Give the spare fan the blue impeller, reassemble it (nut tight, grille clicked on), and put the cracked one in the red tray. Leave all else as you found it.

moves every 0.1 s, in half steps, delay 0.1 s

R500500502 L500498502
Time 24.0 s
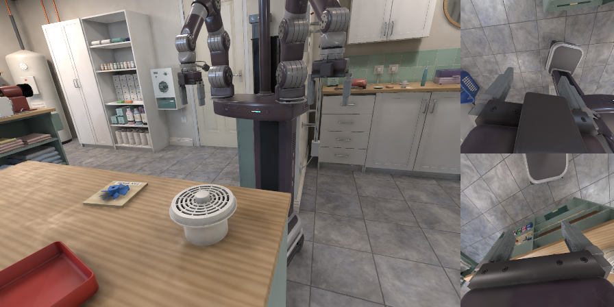C522 R460541496500600501579500439094e483441545 L577539435500600499420501560094e566439488

R500494502 L500494502
R500480502e500482500 L500480500e500482500
R500464500e500464498 L500464500e500464500
R500454500e500456500 L498452502e500456502
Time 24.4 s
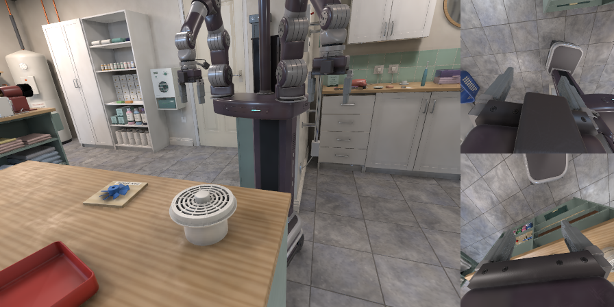C522 R460538496500600501579500439094e483439545 L577535435500600499420501560094e566437488

R500450502e502458504 L498448502e498456506
R498450502e502458504 L500450502e500458504
R498458502e500460500 L500458502e500460500
R500462502e500460498 L500462502e500460498
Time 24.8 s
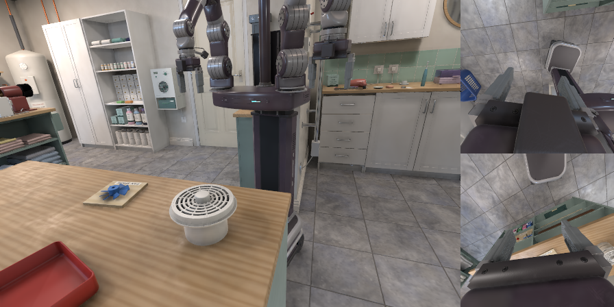C522 R459528496500600501579500439094e483430546 L577525435500600499420501560094e565428489

R500466502e498460496 L500466500e502460494
R500478500e496468492 L500478500e502468492
Le502484494
hold
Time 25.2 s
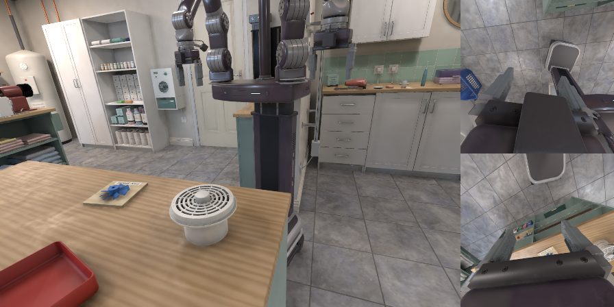C522 R460522496500600501579500439094e483421545 L577519435500600500420501560094e566419488

hold
hold
hold
B501500502
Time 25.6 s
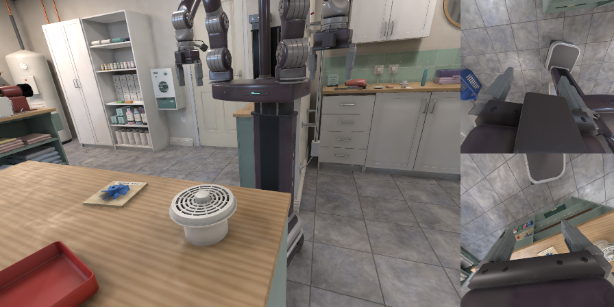C522 R460522496500600501579500439094e483421544 L577519435500600500420501560094e566419488

B503499508
B506497517
B509495527
B512493536
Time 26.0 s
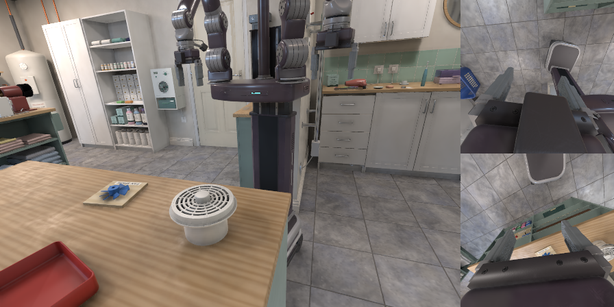C522 R460522493500600501582501442094e481421542 L580519436500600499418501557094e566419488

B515492545
B519491553
B521490560
B523488566
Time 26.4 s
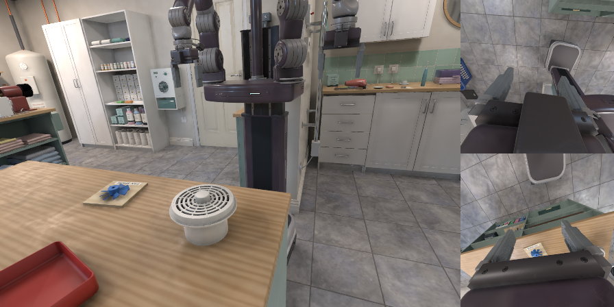C522 R460522479500600501589500455094e475421532 L587519440500600499411501545094e566419489

B525488571
L498498501 B526488574
B527487577
B527487579
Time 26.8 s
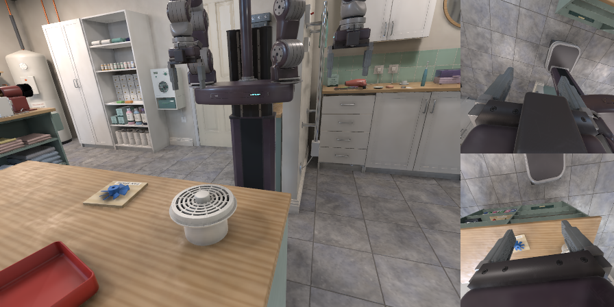C522 R464522457500600501597500475094e467421513 L597519448500600500403501524094e566419491

B528487580
B528487579
B527487576
B525488573
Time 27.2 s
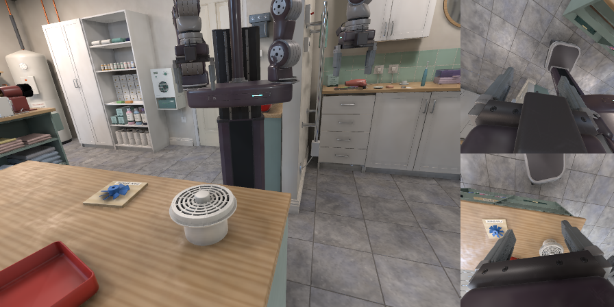C522 R475522436500600501600500500094e464421491 L605519458501600500400501500094e565419493

B524489569
B522489563
B519490557
B517492550
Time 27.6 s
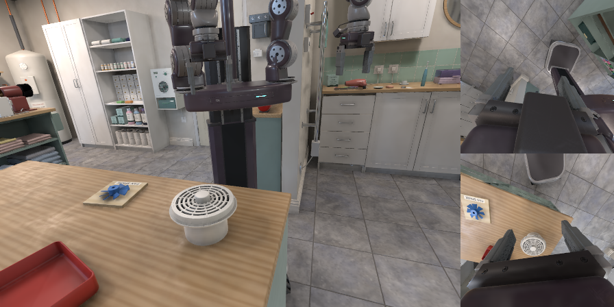C522 R487522420499600501598501520094e466421471 L611519469501600500402500479094e564419495

B514493541
R500498503 B511494532
B508496523
B505497514
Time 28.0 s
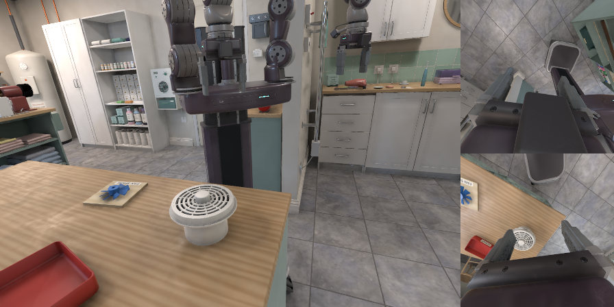C522 R496522412499600501595500531094e469421459 L613519475501600500405501468094e563419496

hold
hold
hold
hold
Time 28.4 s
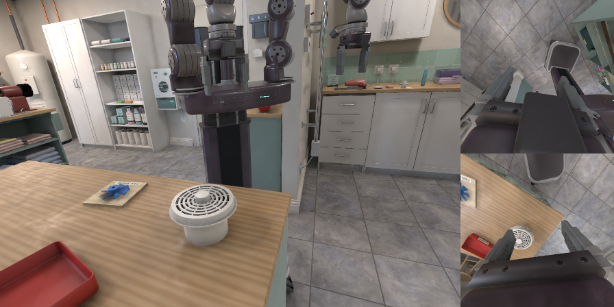C522 R497522412499600500594500533094e470421457 L613519476501600500406501467094e562419496

hold
hold
L504500495498502497460
L511504487497502492460
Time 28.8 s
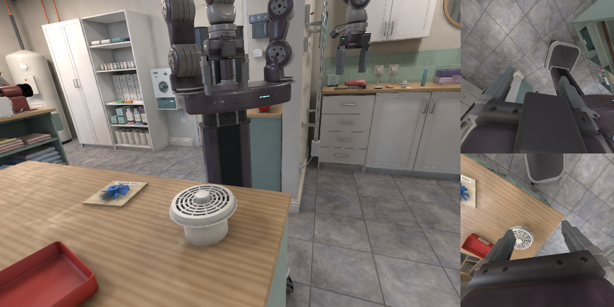C522 R497522412499600500594500533094e470421457 L613519476501600500406501467094e562419496

L520508476494506485460
L529512465489508478460
L537516452486510470500
L542516438483514466500
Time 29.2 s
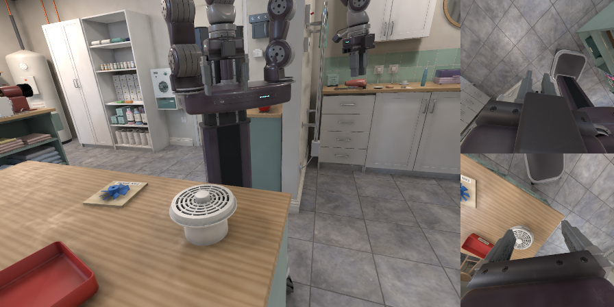C522 R497522412499600500594500533094e470421457 L619522470514599494405511471021e563419495

L541516420477520460500
L537514407474522457500
L523508425480516468500
Re500498500 L509502450486510480500e500516490
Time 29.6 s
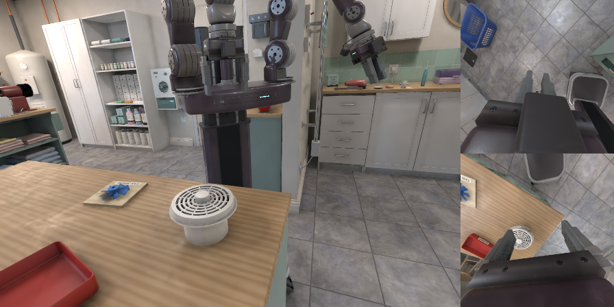C522 R497522412499600500594500533094e470421457 L628525453538589476408534481021e567421490

L501500463491508487500
L499500467491508487500
L502502469491508487500
L502502469492506489500
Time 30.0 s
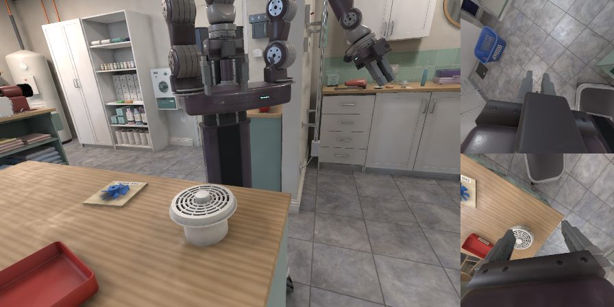C522 R497522412499600500594500533094e470421457 L629526446545583468411542483021e568423488

L500502466490508490500
L497502458487510489500
L491502425479518478500
R497500500500500500464 L483504389470526468500
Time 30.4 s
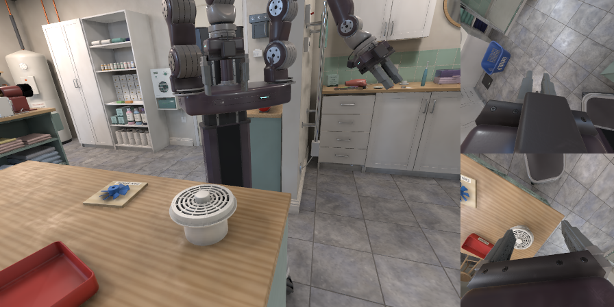C522 R497522412499600500594500533094e470421457 L630527435551575457415550486021e571425485

R496504491 L469506377466528465500
R492508479500498500500 L456506379464528469500
R486514463500494500500 L444506386460528474500
R481522445500494500500 L433508391456526482500
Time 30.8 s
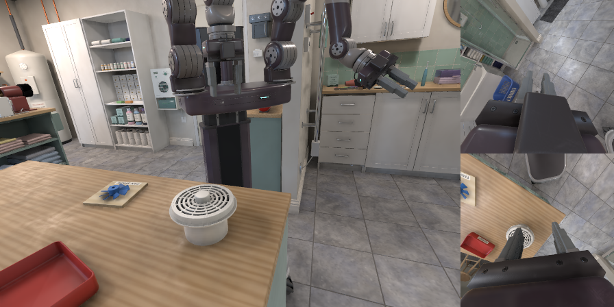C522 R496523409499600500594501533058e470421455 L624528412555551434425565487021e576435469

R475532427500494500500 L418510398453526496500
R472540415497492500500 L408514408452526512500
R470546409497492500500 L397516416454530528500
R470552409497492500500 L388518428456536538500
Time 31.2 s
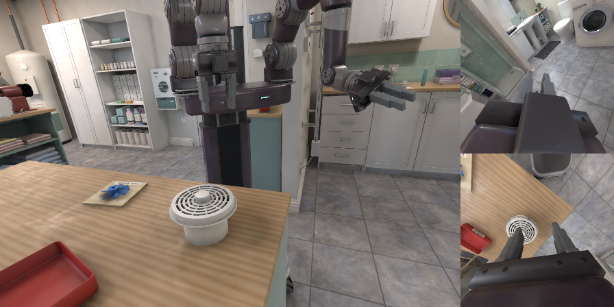C522 R491531391500600501592500539058e473426441 L605531387539520410422558479021e576450452

R469558412498492501500 L382522441463538548500
R470562416498492501500 L380528452472540554500
R474568425497492500500 L381534464483544556500
R479574436496492501500 L381540474493546556500
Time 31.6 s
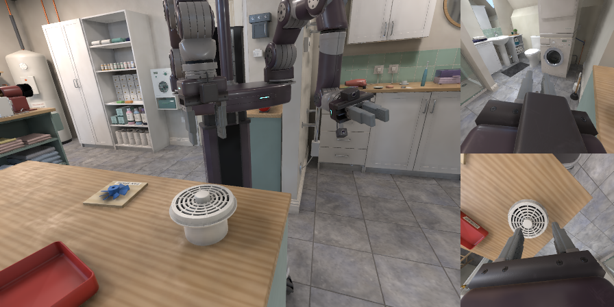C522 R485545372500600502589499545058e474437422 L580537373508505400403521493021e572465441

R486570456496492501500 L381546484502546558500
R492562474497492500500 L378552493509548557500
R494544487 L375554507517552559500
R498528497497498500500 L375552517524554561500
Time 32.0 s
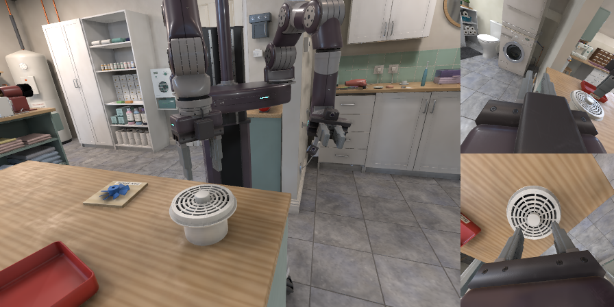C522 R482558364500600501587499549058e474449409 L557546369476503403404484523021e568477434

R501512502 L382548527530552560500
L393546536536550555500
Re502498499 L405542543543548553500e481550525
L417538546549546551500
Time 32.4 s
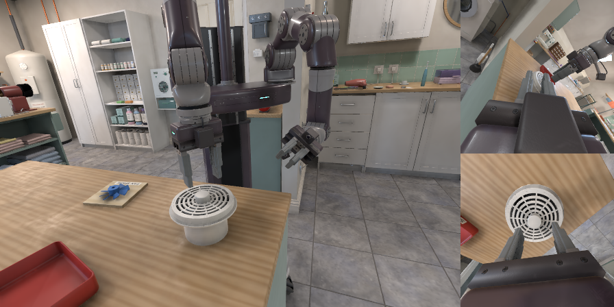C522 R482562363500600500587500550058e474451407 L528558375437503423441434546021e564488429

L433532547552538546500
L450526543553532541500
L466518531549524534500
L479512522544516528500
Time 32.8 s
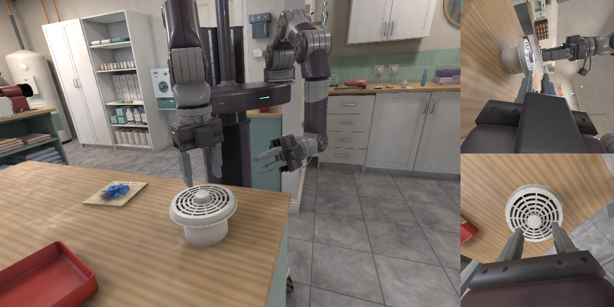C522 R482562363500600500587500550058e474451407 L514565384417503444480405525021e561496431

L489506515536508523500
L494502509527504518500
L496500505517502510500
L500500503511500505500
